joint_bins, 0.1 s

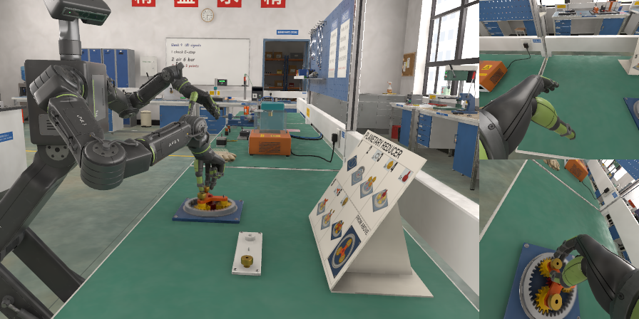R joints 43 48 -49 114 68 -67 -8, 434 -133 68, -1 0 -100, 51 86 -1, 29, tips 15 25 124, 24 69 126, 7 69 125, -10 40 61, -22 40 57. L joints 22 69 0 127 74 -73 62, 438 273 254, 12 -53 -84, -98 -22 -1, 96, tips 15 12 123, 21 -106 124, 4 -106 125, -13 -107 122, -28 -104 102. Torso joints 404. Base. Camera 399 -1332 399, 11 97 -20, 99 -11 2

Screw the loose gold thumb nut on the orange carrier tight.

137 121 125 110 153 112 80 79 128 127 128 128 128 128 128 128 128 128 128 128 128 128 128 128 128 128 128 128 128 128 255 128 128 128 128 128 128 128 128 128 128 128 128 128 128 128 128 128 128 128
